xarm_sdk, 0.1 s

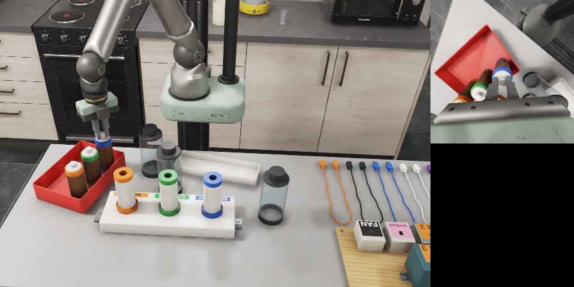R 457 -224 152, -1 0 -100, -64 77 1, 16. Base. Camera 1514 161 911, -81 -3 -59, -5 100 2
arm.set_servo_cartesian([457.3, -223.7, 152.2, 179.7, -0.1, -140.2])
arm.set_gripper_position(127)
base.move(0.0, 0.0, 0.0)

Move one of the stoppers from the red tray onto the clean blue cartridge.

arm.set_servo_cartesian([457.3, -223.7, 154.2, 179.7, -0.1, -140.2])
arm.set_gripper_position(1)
